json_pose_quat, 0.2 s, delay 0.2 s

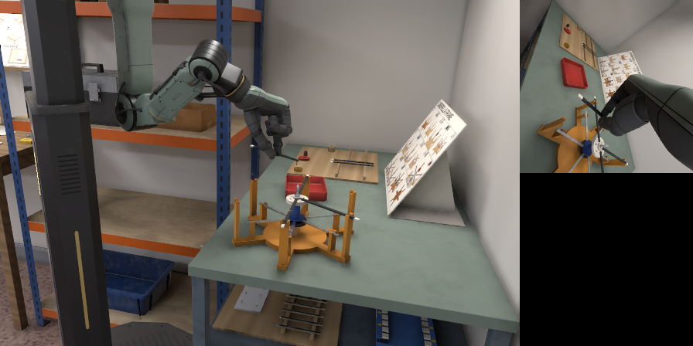R 317 -303 194, 20 -27 -94, 97 22 14, 0, tips 20 46 148, 22 66 150, 8 54 76, -14 51 68. Base. Camera -207 -1142 470, 47 82 -32, 87 -49 3
{"arm": {"position": [0.317, -0.303, 0.194], "rotation": [0.164, 0.622, 0.764, -0.043], "gripper": 0.000, "thumb": [0.020, 0.046, 0.148], "index": [0.022, 0.066, 0.150], "middle": [0.008, 0.054, 0.076], "ring": [-0.014, 0.051, 0.068]}, "base": [0.000, 0.000, 0.000]}

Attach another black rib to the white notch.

{"arm": {"position": [0.300, -0.316, 0.139], "rotation": [0.161, 0.629, 0.759, -0.051], "thumb": [0.022, 0.057, 0.144], "index": [0.024, 0.054, 0.146]}}
